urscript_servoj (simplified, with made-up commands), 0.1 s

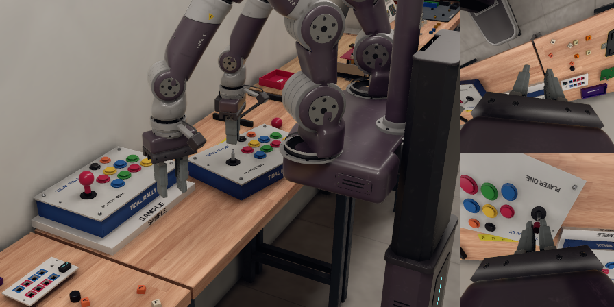R joints -17 18 49 87 -1 26 3, 403 -83 132, 0 -1 -100, -25 97 -1, 14. L joints 44 2 28 117 0 32 -75, 269 394 249, 0 0 -100, 50 86 0, 32. Torso joints 841. Base. Camera -410 1328 893, 45 -77 -44, -87 -50 -1
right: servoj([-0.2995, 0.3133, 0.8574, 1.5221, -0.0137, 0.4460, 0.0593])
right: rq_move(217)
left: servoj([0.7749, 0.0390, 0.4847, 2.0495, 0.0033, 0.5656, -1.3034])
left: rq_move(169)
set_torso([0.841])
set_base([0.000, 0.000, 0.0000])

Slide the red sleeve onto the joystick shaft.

right: servoj([-0.3085, 0.3197, 0.8592, 1.5197, 0.0037, 0.4429, 0.0462])
right: rq_move(255)
left: servoj([0.7757, 0.0385, 0.4848, 2.0501, 0.0049, 0.5652, -1.3054])
